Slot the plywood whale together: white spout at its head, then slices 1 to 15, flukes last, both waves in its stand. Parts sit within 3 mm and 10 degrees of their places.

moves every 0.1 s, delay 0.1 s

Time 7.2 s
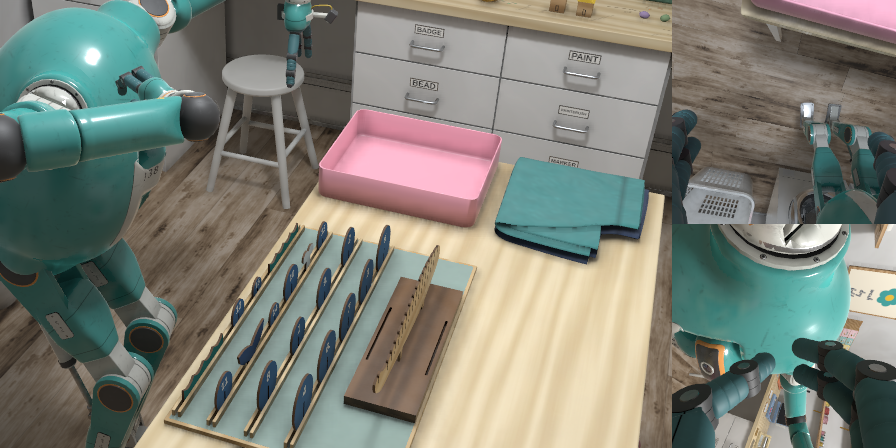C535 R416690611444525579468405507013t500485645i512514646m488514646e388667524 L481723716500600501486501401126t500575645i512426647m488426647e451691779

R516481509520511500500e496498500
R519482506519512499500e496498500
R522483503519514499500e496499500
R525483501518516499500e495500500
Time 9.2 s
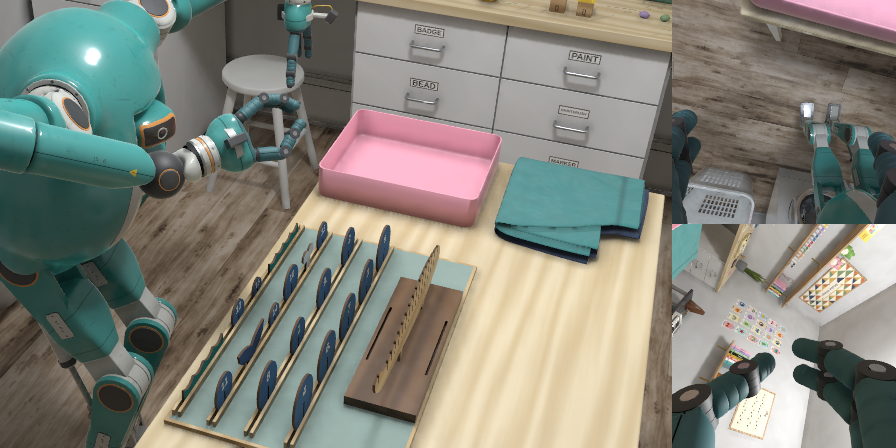C535 R486683583583489555457425550013t500485645i512514646m488514646e373661527 L481723716500600501486501401126t500575645i512426647m488426647e451691779

R505532491474508515500
R499528493481505517500e497491507
R497522495491504519500e497500501
R496514497500505520500e498509494
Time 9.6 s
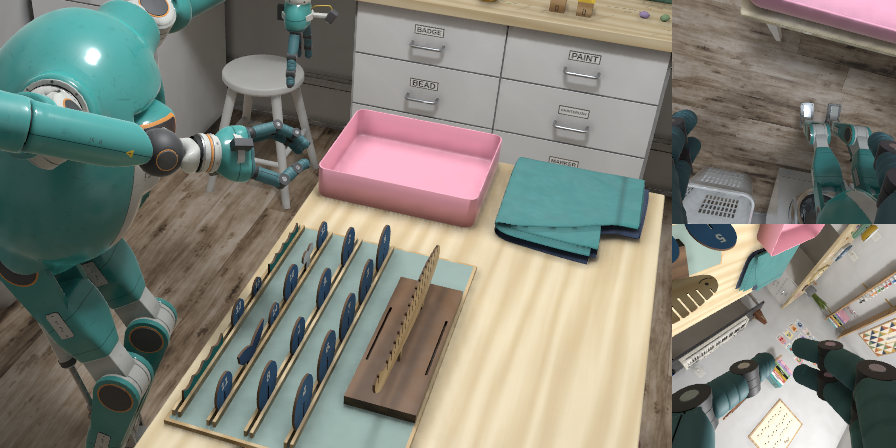C535 R488697579587526543480439577013t500485645i512514646m488514646e371657530 L481723716500600501486501401126t500575645i512426647m488426647e451691779

R496509497505506520500e500514491
R494508500507505519500e502515491
R492508501507504519500e504515491
R489506503506504519500e506513492
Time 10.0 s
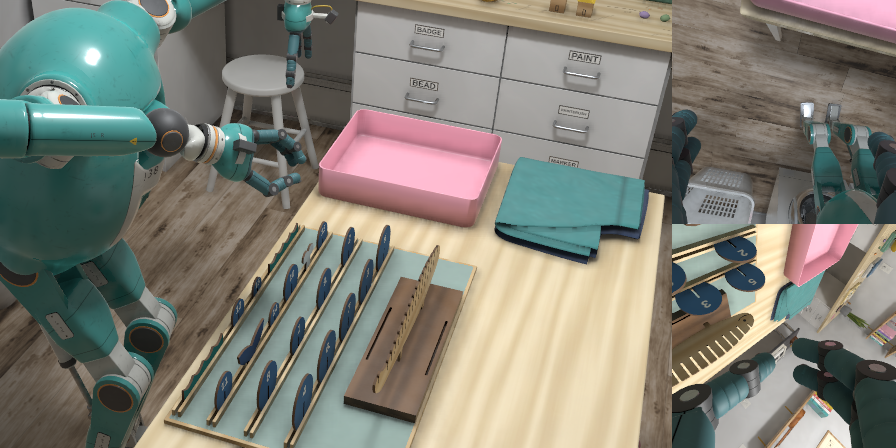C535 R485702578579547539506431572013t500485645i512514646m488514646e371662527 L481723716500600501486501401126t500575645i512426647m488426647e451691779

R487505504504504519500e507512492
R486505504503504519500e509511493
R484503504503503518500e510510495
R483502504501503517500e510508495
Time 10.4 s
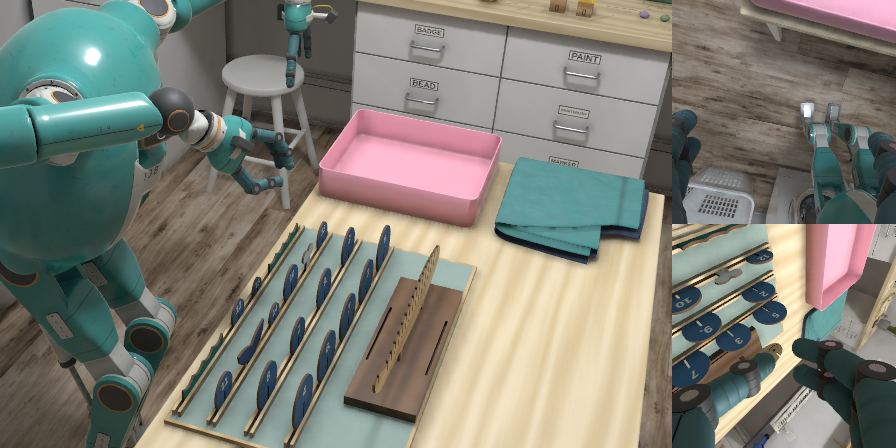C535 R479705579565565539530431566013t500485645i512514646m488514646e374667523 L481723716500600501486501401126t500575645i512426647m488426647e451691779

R482501504500502517500e511506496
R481500503499502516500e512505497
R480499503498502516500e512505496
R479497501497502515500e512503497
